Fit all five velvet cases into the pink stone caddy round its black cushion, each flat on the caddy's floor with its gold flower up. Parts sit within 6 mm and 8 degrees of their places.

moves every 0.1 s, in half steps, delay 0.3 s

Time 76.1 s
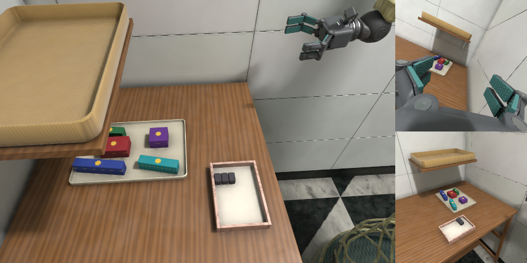C548 R566593421401507487486488598112e661475418

hold
R496500496500500498500e489496487
R487500491499498494500e473490467
R470502483501498488500e447482433
R453504473502496482500e441478415
R434508460504494476500e449480411
R421510454503494470500e454482406
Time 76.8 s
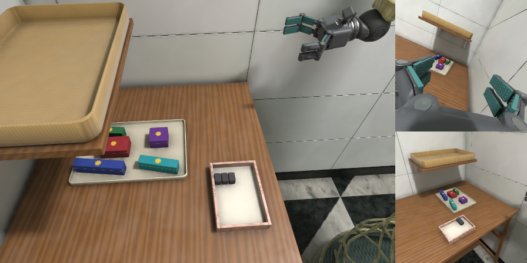C548 R564593420402510486485489598112e658474415

R410512449503494466500e456484402
R406510445505492465500e457490408
R404512445507494465500
R404514447507496465500
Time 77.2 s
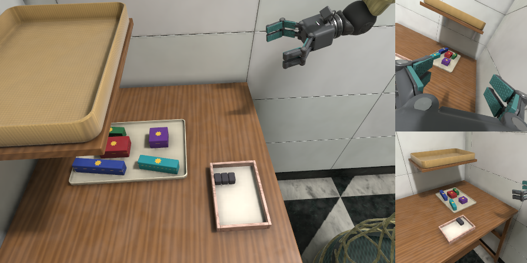C548 R549595411406529482478491597112e647470396

R404516447505496467500
R405518449505498471500e455516468
R405522451503502474500e447522471
R405524451504504478481
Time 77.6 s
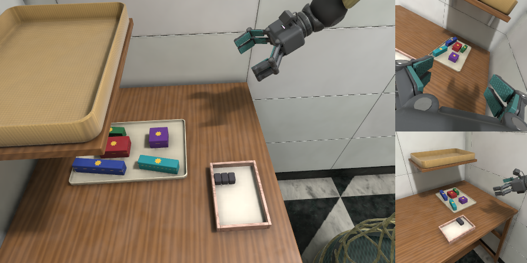C548 R528598400417552480472493596112e637469379

R405528453502508480500
R405532457502510482500e429538477
R404538461501512486500e421544454
R406544461501514488500e415554430
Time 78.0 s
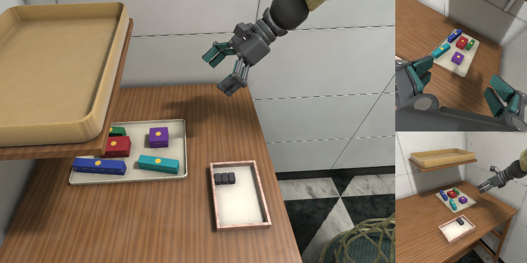C548 R507603389429568482473496596108e626474373

R410552467501514488500e413564412
R415558474501516488500e414574404
R428558481499514490500e424572423
R444554487499512494500e442558466
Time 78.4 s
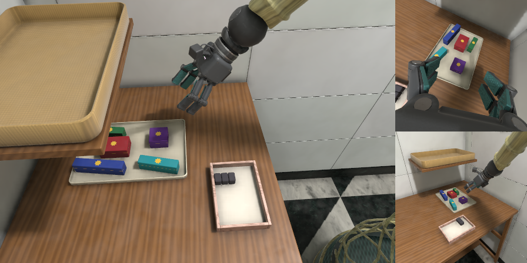C548 R486612380436576489481499598093e609484364

R463540496500510496500e463540494
R478526502e478526498
R490514501500504500500
hold
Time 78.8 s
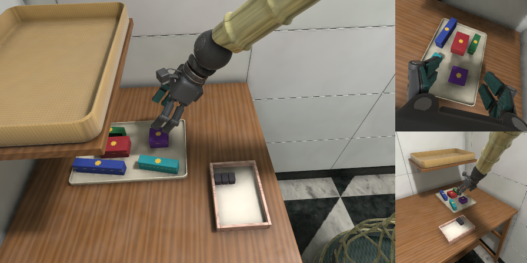C548 R472625376441580495491500600093e592499348

hold
R500498502
R500500500500500500478
R496508500
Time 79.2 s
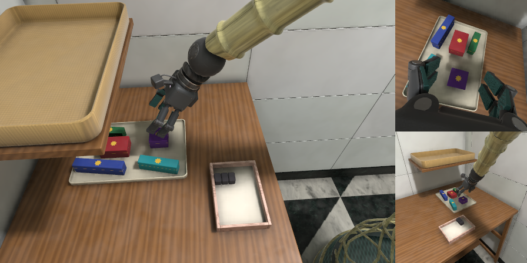C548 R470627376441580496494500600093e589503347

R490518501502498500500
R486532501
R488544499502498502500
R494544501
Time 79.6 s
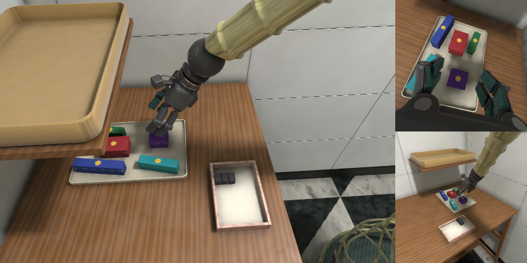C548 R469628377441580496493500600073e589503347

R498536500
R500522500
R500512498500500500477
R500506500
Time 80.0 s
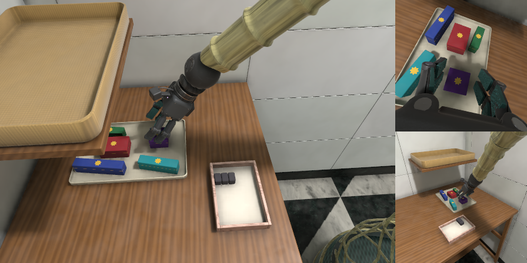C548 R467637377440580496492499600071e585508353

hold
R498500500
hold
R500500498500500500492
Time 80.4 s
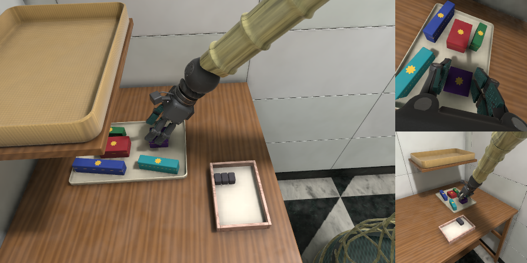C548 R467640377440580496492499600054e583509356

hold
hold
R500494500
R500484500
R504466498
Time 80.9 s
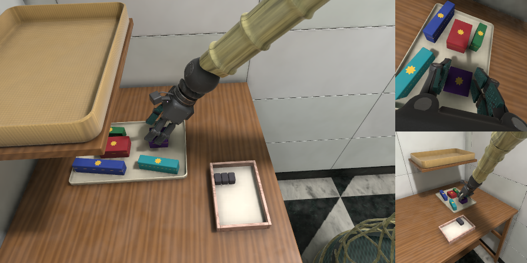C548 R466640377440580496492499600054e583509356

R513448491
R528444479
R545452465e545450485
R560466454e552444513
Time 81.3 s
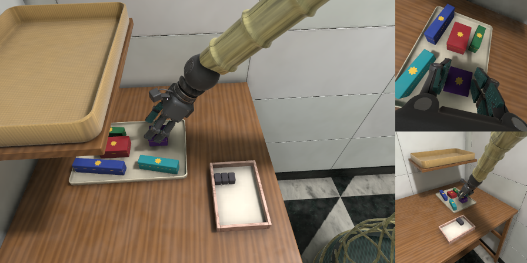C548 R467637377440580496492499600054e585508353

R573482445e553444531
R580496440498500498500e548450558
R580502440e544462596
R581504442e538476623
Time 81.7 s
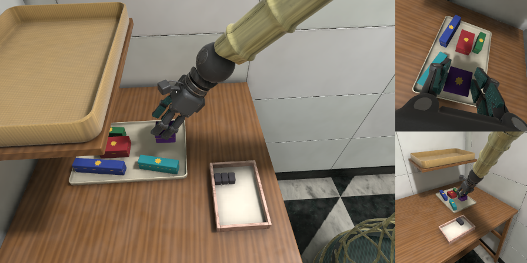C548 R476626370440580497492498600054e594497351

R582506440e532490615
R584502435e527496590
R584504433e522498558
R578506440500500498500
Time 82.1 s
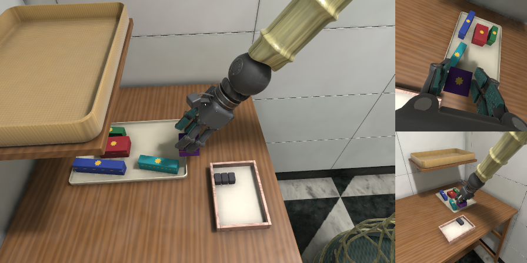C548 R493626357440580497493499600054e604488371

R565508449
R550506461
R534504475
R519504486
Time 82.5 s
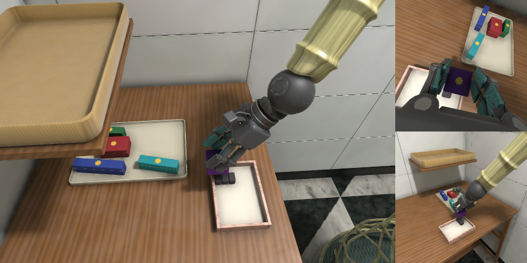C548 R510627343440580497493499600054e609487386

hold
hold
hold
hold
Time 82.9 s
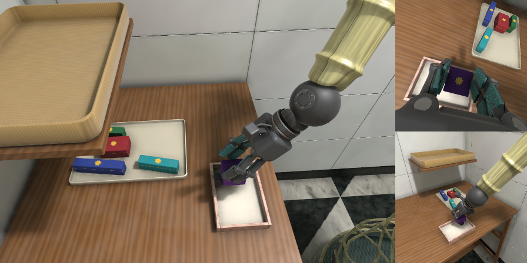C548 R518628337441580497493499600054e610487387

R500500498
R499500494
R499502490
R496504484
R494506480500500502500
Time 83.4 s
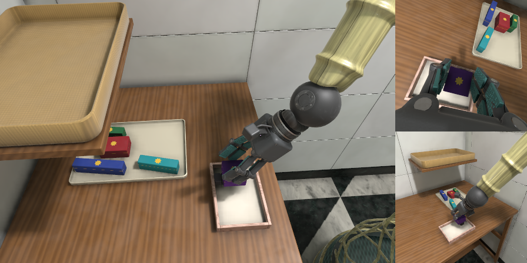C548 R518628337441580496493499600054e610487387

R494504479
R494504480
R496504482
R497502488
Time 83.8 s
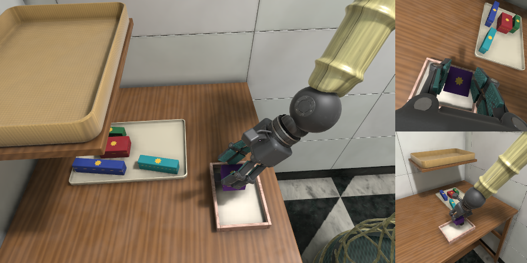C548 R518629334441580497493499600054e608488386

R497502494
R500512496
R500524496
R498526498
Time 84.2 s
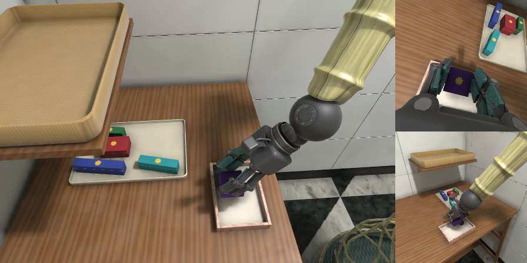C548 R517630330440580497493499600054e606490383

R496524498
R496522498
R494520501
R494516503
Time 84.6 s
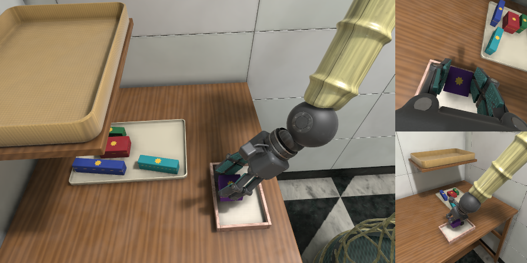C548 R516634330440580497493499600054e602493385

R494510505
hold
hold
hold
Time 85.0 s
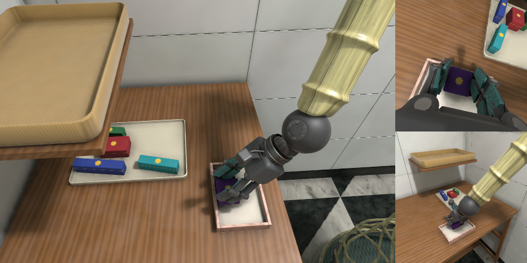C548 R515638330440580496493499600054e599497387

R500500498500500500510
R500500498500500500507
hold
hold
R500494500
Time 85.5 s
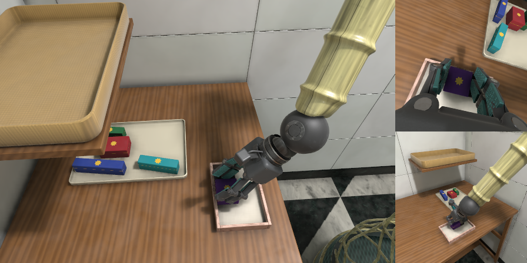C548 R515639330440580496493499600056e598498387

R500486500e511486489
R500472500e520474482
R498458500e530464477
R488456505500502500482e529464473
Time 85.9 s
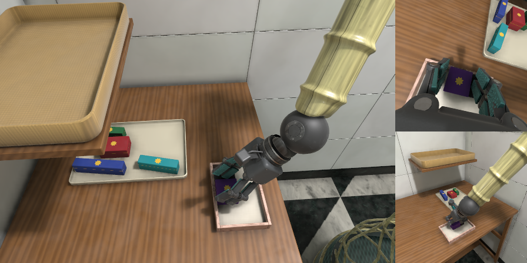C548 R514639330440580496493499600061e598497387

R471466515500504500500e521476470
R450482525500508500500e505490465
R433494533500512500500e488502461
R419500538500514500500e476512458
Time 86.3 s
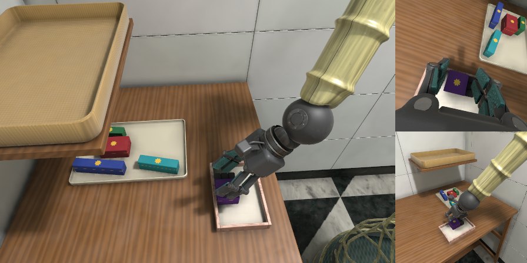C548 R513631331440580497493499600056e604491383

R410504543500514498500e468520459
R406506548500516498500e463530472
R406506548500516500500e457540496
R414508543500514500500e458546518
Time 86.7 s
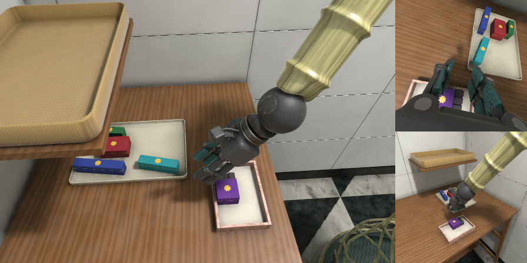C548 R500629338440580501501500600043e602491374

R425508538500512500500e462546526
R444506528500510500500e472536523
R466502517500506502500e483524512
R483500510500504502500e492510503
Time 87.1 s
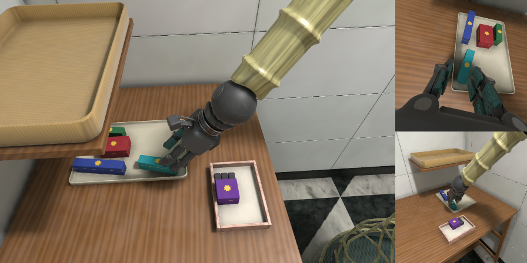C548 R480630347442581507512500599043e593499373

hold
hold
hold
hold
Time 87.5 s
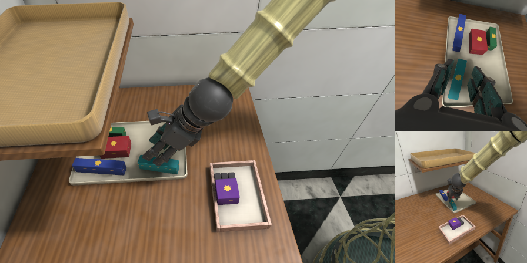C548 R471631352442581510518500598043e589505377

hold
R492512499502498502500
R486524499
R490534499
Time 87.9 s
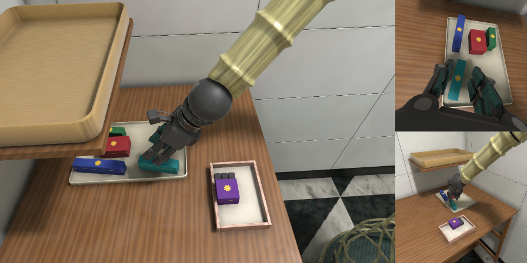C548 R471631352442581510518500598043e589505377

R496532500
R500524500
R500514500500500500477
hold
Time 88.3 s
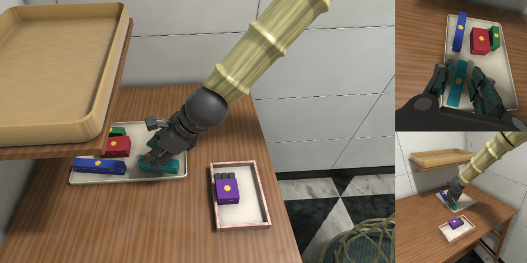C548 R469637352442580511517499599043e586507375

R498500500
hold
hold
hold
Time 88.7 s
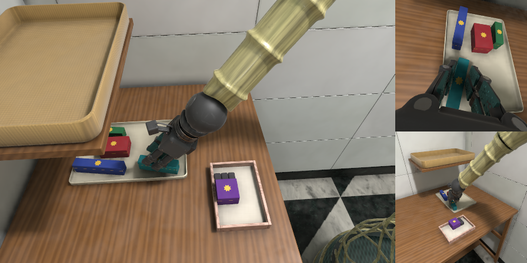C548 R469639352442580511517499599026e585509373

R500498500500500500492
hold
hold
R502490498
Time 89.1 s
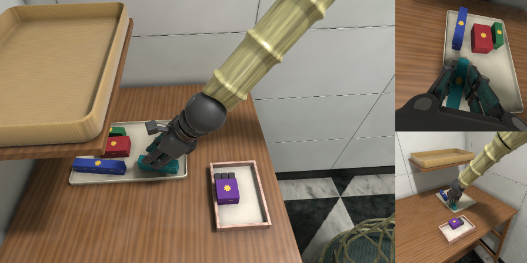C548 R469639352442580511517499599026e585509373

R504478498
R510458499500498500500
R520446500500496500500
R540446498500494500500
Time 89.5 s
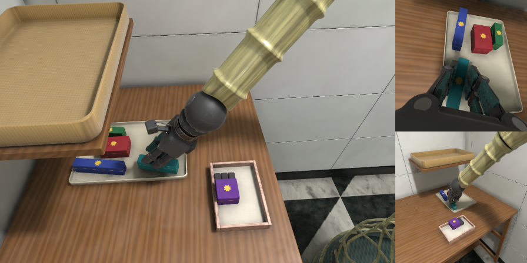C548 R469638352442580511517499599026e585509374

R560456496500492500500e549446503
R580474494500490500500
R594490493500488498500
R600500494500488498500
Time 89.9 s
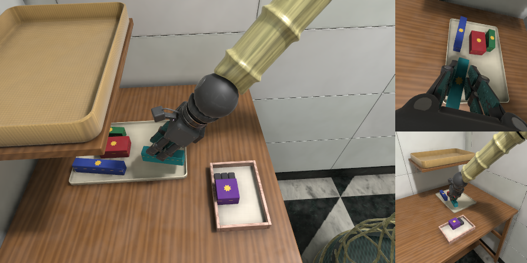C548 R475628352441580508513499599026e591502378

R602504494500486498500e548466535
R602508494500486498500e541482572
R598510494498488498500e538492583
R584508496498490498500
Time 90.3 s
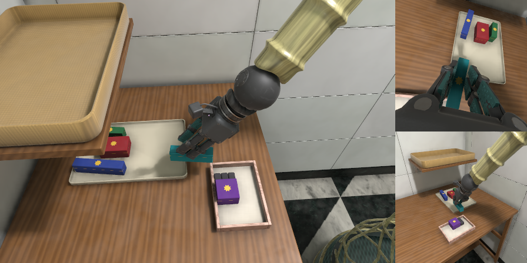C548 R495625350440580503504499600026e603490375

R570508495500490498500
R548506495500492498500
R528504497
R514502499
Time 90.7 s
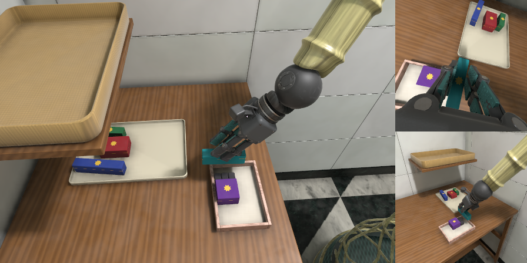C548 R515627349441580497496500600026e612488392

hold
hold
hold
R500504500
